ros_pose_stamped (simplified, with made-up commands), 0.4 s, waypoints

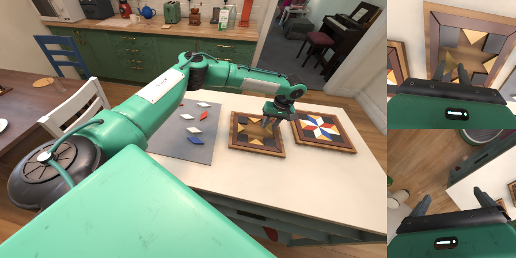R 458 -461 308, 0 0 -100, 0 100 0, 110. L 692 39 70, -1 0 -100, -39 92 1, 33. Base. Head 38 49. Camera 117 45 578, 51 40 -76, 61 -79 0
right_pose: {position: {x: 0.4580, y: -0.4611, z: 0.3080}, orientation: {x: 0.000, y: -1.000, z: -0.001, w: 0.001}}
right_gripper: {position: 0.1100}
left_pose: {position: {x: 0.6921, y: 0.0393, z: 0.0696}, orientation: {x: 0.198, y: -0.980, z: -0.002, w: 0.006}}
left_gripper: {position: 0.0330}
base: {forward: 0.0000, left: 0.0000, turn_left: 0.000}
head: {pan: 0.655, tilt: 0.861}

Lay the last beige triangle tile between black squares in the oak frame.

right_pose: {position: {x: 0.4581, y: -0.4606, z: 0.3083}, orientation: {x: 0.000, y: -1.000, z: 0.000, w: 0.000}}
left_pose: {position: {x: 0.7030, y: 0.0206, z: 0.0504}, orientation: {x: 0.206, y: -0.978, z: 0.001, w: 0.003}}
left_gripper: {position: 0.0000}
base: {forward: 0.0000, left: -0.0001, turn_left: -0.001}
head: {pan: 0.654, tilt: 0.860}
